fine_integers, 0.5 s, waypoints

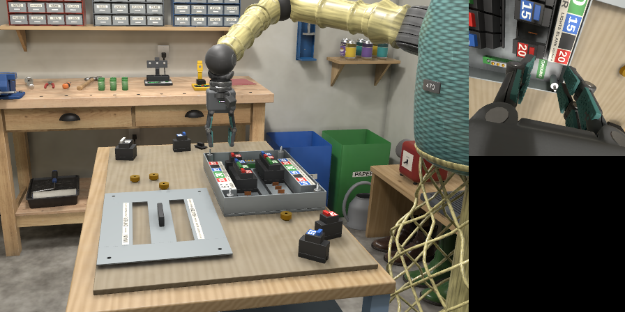R 642 -338 122, -1 1 -100, 98 -19 -1, 48. Base. Camera 1054 1020 528, -30 -90 -31, -95 31 2
64177,-33793,12208,-24169,-19844,-63,4761,0,0,0

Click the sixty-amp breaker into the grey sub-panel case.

78606,-47026,12118,-25130,-18758,-59,4816,-8,0,-5
